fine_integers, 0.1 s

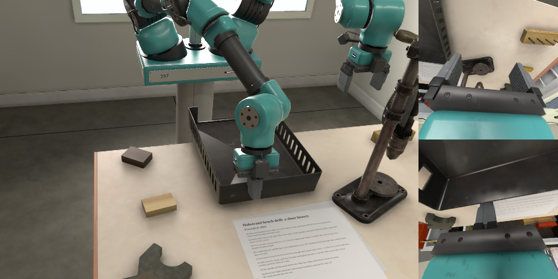R 857 -66 66, 29 -3 -96, 8 100 -1, 0. L 674 293 227, 0 0 -100, 0 100 0, 94. Camera 1432 -367 660, -78 25 -58, 26 96 6
85739,-6600,6632,1069,28471,-245,0,67381,29284,22654,3,31413,-9,9400

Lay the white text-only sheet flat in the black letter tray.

87219,-8023,6407,2565,28386,-462,0,67382,29289,22652,3,31414,-9,9400
